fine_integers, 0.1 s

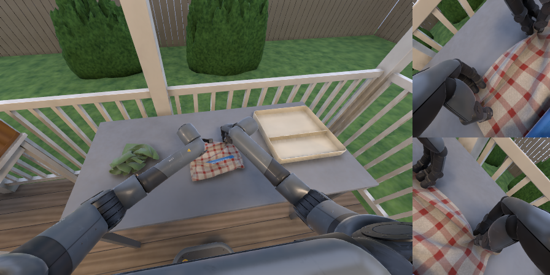R 629 -188 832, 1 1 -100, 95 30 1, 0, tips 15 37 124, 24 49 124, 6 52 127, -13 48 121. L 593 -22 823, -16 1 -99, -98 12 16, 40, tips 16 -19 123, 26 -74 125, 6 -75 125, -15 -75 121. Base. Head -8 50. Camera 127 -11 1476, 64 -9 -77, -14 -99 0
62914,-18840,83182,18540,25353,168,0,1458,3697,12396,2364,4904,12448,560,5222,12686,-1264,4785,12098,59289,-2209,82262,20032,-22678,-1750,3958,1638,-1877,12343,2603,-7445,12502,560,-7526,12481,-1510,-7511,12116,0,0,0,-1410,8726

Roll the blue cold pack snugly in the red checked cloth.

62914,-18863,83184,18544,25352,168,0,2345,7991,10022,2169,2558,11252,560,3504,11778,-1308,4773,12100,60094,-2263,81798,20028,-22685,-1709,3977,1647,-1859,12344,2621,-7458,12492,560,-7534,12477,-1554,-7486,12112,2,0,3,-1405,8727
